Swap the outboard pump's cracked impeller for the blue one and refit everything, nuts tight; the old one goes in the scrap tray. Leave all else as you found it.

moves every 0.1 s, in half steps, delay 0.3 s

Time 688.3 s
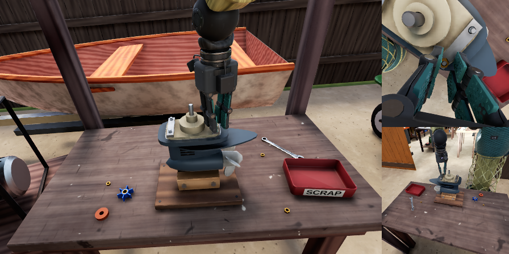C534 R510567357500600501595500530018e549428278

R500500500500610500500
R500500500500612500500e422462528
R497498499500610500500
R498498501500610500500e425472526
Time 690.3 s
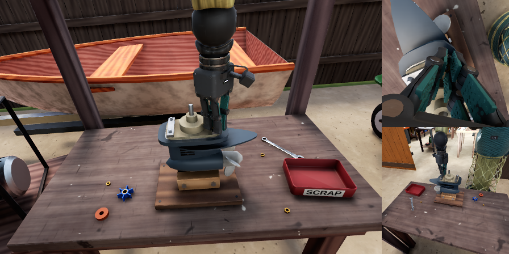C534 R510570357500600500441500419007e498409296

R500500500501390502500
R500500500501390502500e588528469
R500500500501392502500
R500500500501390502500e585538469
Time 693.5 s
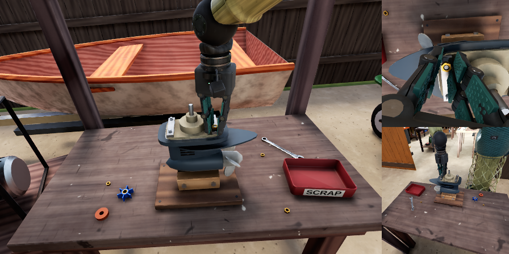C534 R510570357499600500406499534018e569452271

R501490497500604500500e485472502
R500494500500606500500e481468506
R500498500500608500500
R500498500500606500500e474468510
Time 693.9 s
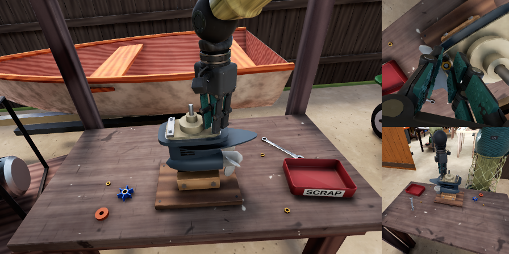C534 R510568357500600500441500581018e567448272

R497498499500606500500
R499498498500606500500e468466513
R498498501500608500500
R498498501498610501500e460460518
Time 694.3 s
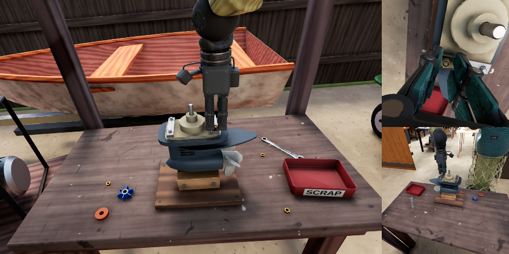C534 R510567357500600501517499599018e562441273

R500500500498610501500e458460519
R500500500500610500500e452458520
R499498498499610498500
R497498499499610498500e437456523
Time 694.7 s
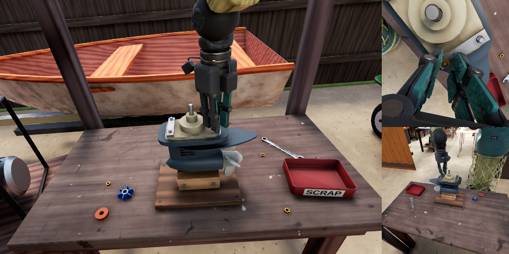C534 R510567357499600500584501555018e554432276

R497498502500610500500
R500500500500610500500
R500498500500612500500e426460527
R497498499500610500500
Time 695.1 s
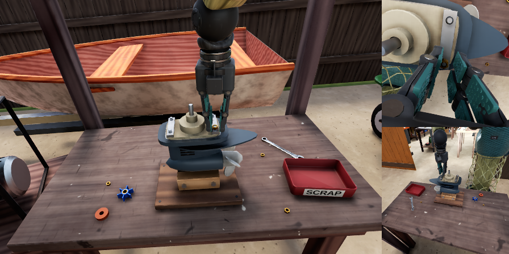C534 R510568357500600500597500475018e542423281

R499498498500610500500
R500500500500610500500e424474528
R498504501498610501500
R498508501498610501500
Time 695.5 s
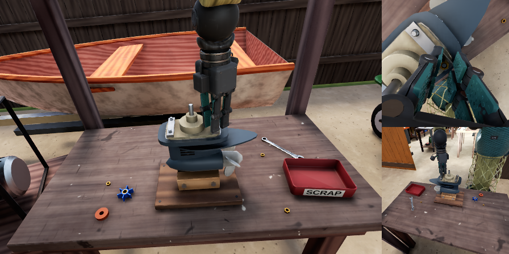C534 R510567357500600501546501411018e526414286

R497510502500610500500e422492532
R497508502500598500500e433496528
R497506499500578500500e450498521
R500504500500548500481
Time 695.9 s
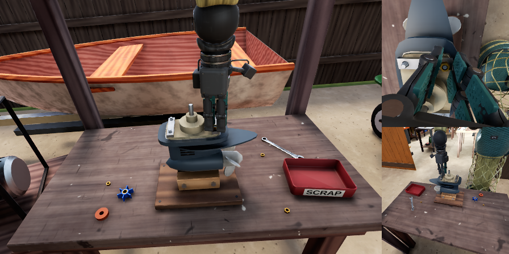C534 R510569357499600500465500406018e509410292

R500502500500520500500
hold
hold
hold
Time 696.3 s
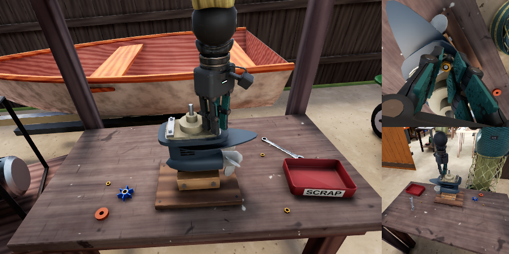C534 R510570358499600501424500435011e497409297

hold
R500500500499486498500
R500500500499462498500
R500500500500434500500e547506485
R500500500500408500500
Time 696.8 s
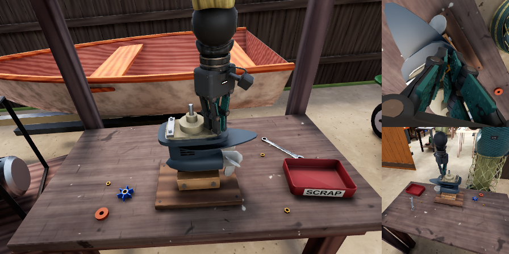C534 R510570357499600500424500436007e497409297

R500500500500394500500e575514474
R500500500500390500500
R500500500501388502500
R500500500501390502500e585528471
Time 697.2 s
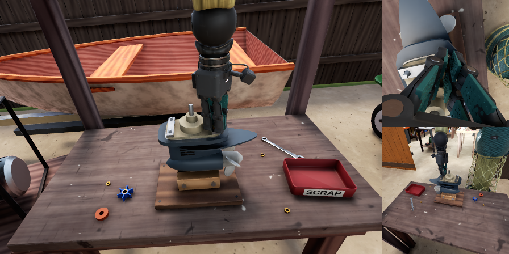C534 R510570357500600500460500408007e505410294

R500502500500390500500
R500502500500390500500e585538471
R498502501500390500500
R500502500501390502500
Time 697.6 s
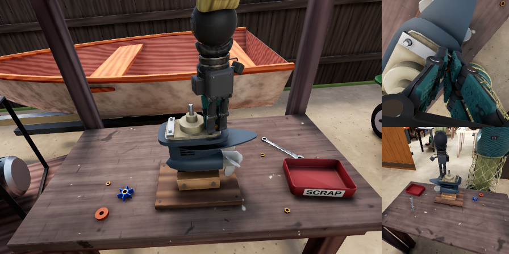C534 R510570357500600500542500409007e521414289

R500502500501390502500e576548472
R500502500500390500500
R500502500500392500500e563550477
R498500501500390500500
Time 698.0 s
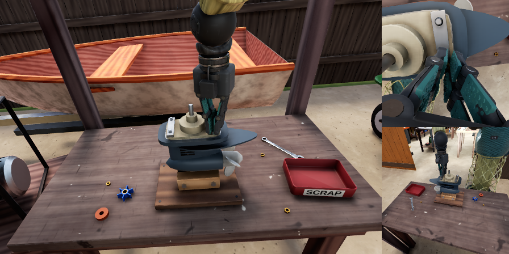C534 R510570357500600501595500470007e538422283

R500500500500390500500e551546481
R500500500500390500500
R500500500500390500500e540542485
R500500500500392500500
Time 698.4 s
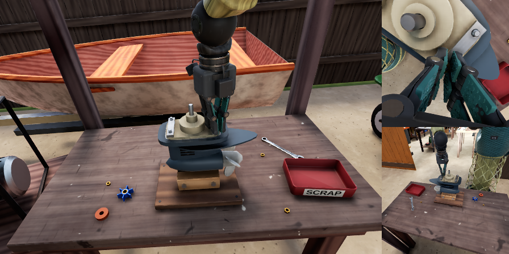C534 R510570357500600500586500550007e552432278

R500500500500394500500e530538488
R500500500500396500500
R498500501500396500500e525532488
R500500500500396500500
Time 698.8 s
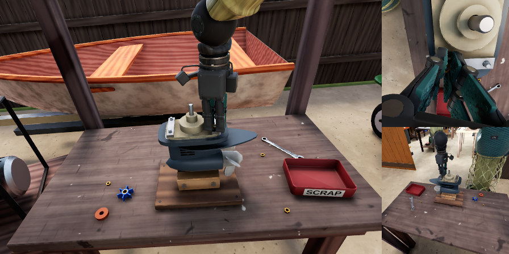C534 R510570357500600500521500598007e560441275

R500500500500394500500e518528492
R500500500500394500500
R500500500500404500500e515524494
R500500500500444500500
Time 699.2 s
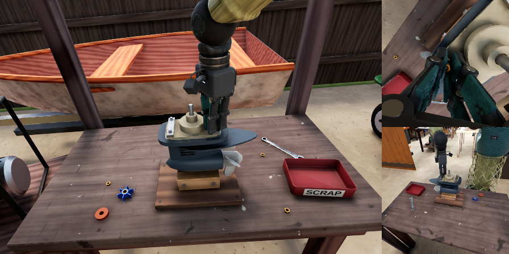C534 R510570357500600500445500584007e566448273

R500500500500482500500
hold
hold
R500500500500502500511
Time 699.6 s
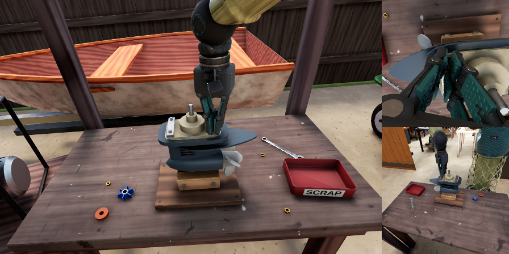C534 R510570357500600500406500534007e569452271

hold
hold
R497500499
R497500499500510500500
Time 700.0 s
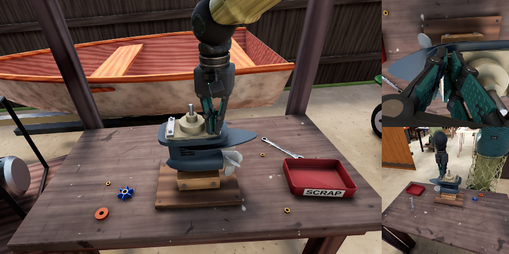C534 R510570357500600500406500533008e569452271

R497494499500548500500
R499490498500586500500e488474500
R499488498500604500500e487474501
R501488497500606500500e485472502
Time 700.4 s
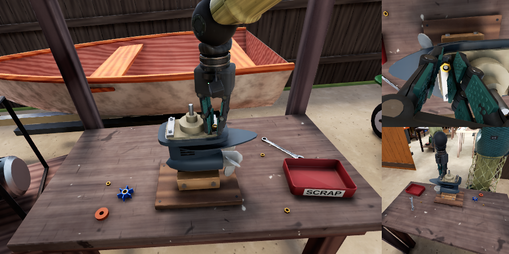C534 R510570358500600501407499536018e569452271

R500492500498606501500e481470506
R500498500498604501500e476468511
R500500500499606498500e475468512
R498498501499606498500
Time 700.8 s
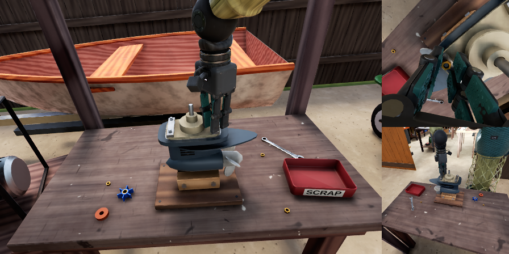C534 R510567357500600501453499588018e566446271

R498498501500606500500
R497498499500610500500e466462512
R499498498500610500500
R500500500500610500500e457458517
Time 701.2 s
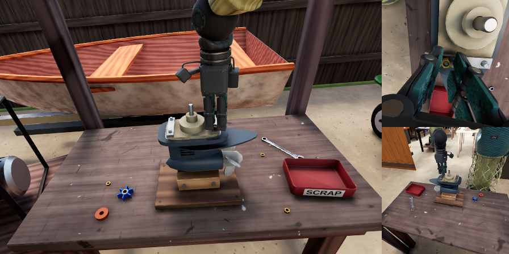C534 R510567357500600500530500595018e560439274

R498498501500612500500
R497500499500610500500e445456521
R498498501500610500500
R500498500498610501500e436458524
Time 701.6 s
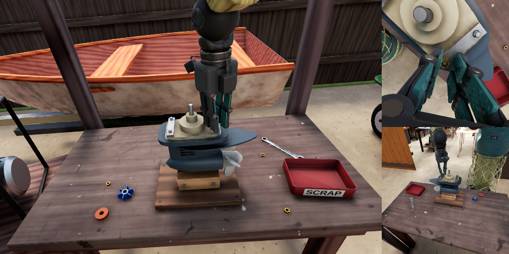C534 R510567357499600501591500542018e552430277

R500498500498612501500e430460527
R498500501500610500500e428462526
R497500499499610498500
R499498498499610498500e422468528
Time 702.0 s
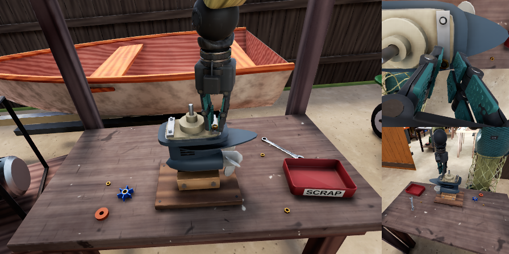C534 R510567357499600500592501461018e538421281

R498500501500610500500
R498504501500610500500
R498508501500610500500e421486535
R497510502500610500500e427492534
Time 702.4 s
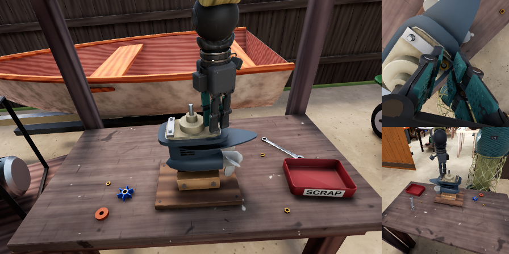C534 R510567357500600500533500406018e522413287

R496510500500594500500e438496528
R498508501500572500482
R500504500500544500500
hold
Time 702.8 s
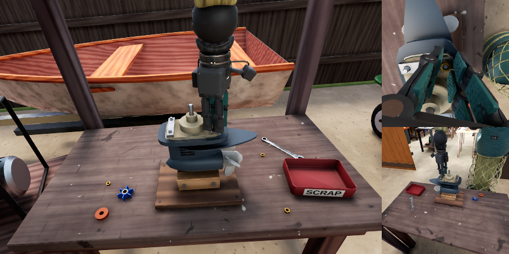C534 R510569357500600500452500412018e505409294

R500502500500502500500
hold
R500502500500482500500
R500502500500456500500
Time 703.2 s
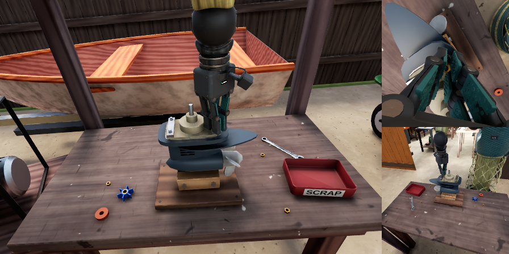C534 R510570357500600500424500435007e498409297

R500502500500428500500e549506484
R500502500500404500500
R500502500500392500500e578516475
R500502500500388500500
